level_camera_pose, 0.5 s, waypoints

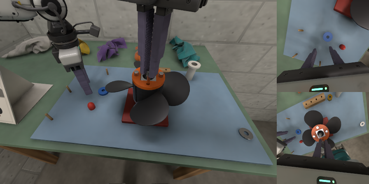R 24 151 205, 0 100 0, 81 0 -59, 12. L -202 313 315, 0 100 -1, 41 0 -91, 56. Base. Head 0 48. Camera 355, 0 74 67, 100 0 0
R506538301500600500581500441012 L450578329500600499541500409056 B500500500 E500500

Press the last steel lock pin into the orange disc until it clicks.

R506544301500600499581500442000
